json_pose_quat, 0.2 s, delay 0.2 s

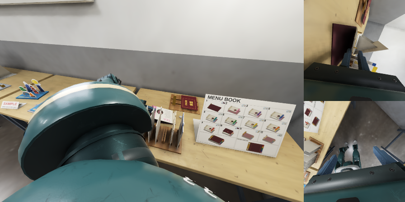R 375 -182 457, 0 0 -100, 0 -100 0, 110. L 364 525 52, 74 -62 -26, 20 -16 97, 21. Base. Head 59 40. Camera 73 73 602, 40 65 -64, 86 -52 0
{"right": {"position": [0.375, -0.182, 0.457], "rotation": [0.000, -1.000, 0.000, 0.000], "gripper": 0.110}, "left": {"position": [0.364, 0.525, 0.052], "rotation": [0.554, 0.717, 0.339, 0.254], "gripper": 0.021}, "base": [0.000, 0.000, 0.000], "head": [1.026, 0.700]}

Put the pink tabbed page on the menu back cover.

{"left": {"position": [0.356, 0.533, 0.039], "rotation": [0.444, 0.790, 0.369, 0.204], "gripper": 0.030}, "head": [1.024, 0.700]}
